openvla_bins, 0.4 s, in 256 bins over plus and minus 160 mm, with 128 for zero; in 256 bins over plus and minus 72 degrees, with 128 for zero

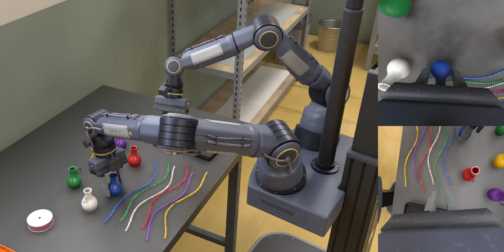R -69 23 1579, -11 99 12, -96 -14 25, 21. L -234 196 1468, 16 91 38, 73 -36 58, 48. Camera 956, 0 -85 -52

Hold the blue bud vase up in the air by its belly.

128 128 128 128 128 128 48 133 88 103 128 128 128 91
